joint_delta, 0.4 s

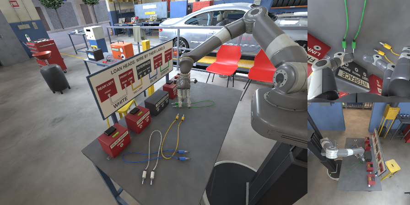R joints 65 63 63 110 -84 59 -109, 574 -131 93, 9 9 -99, -56 83 2, 24, tips 0 -25 158, 30 123 159, 0 22 160, -30 123 159. Torso joints 867. Base. Camera 286 685 679, 44 -69 -58, -87 -49 -8

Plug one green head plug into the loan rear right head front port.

R448544457406528562364501t500500500i500503497m500500500r500503497 B500500500
